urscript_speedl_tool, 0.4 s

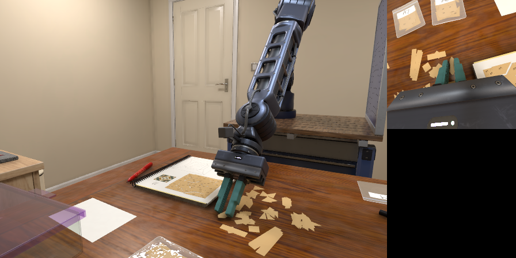R 63 252 467, -40 72 -57, -82 0 57, 14. Camera 268, 0 18 98, 100 1 0

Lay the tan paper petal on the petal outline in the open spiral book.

speedl(in_tool([0.024, 0.043, -0.086, 0.00, 0.00, 0.00]), a=5)
rq_move(223)
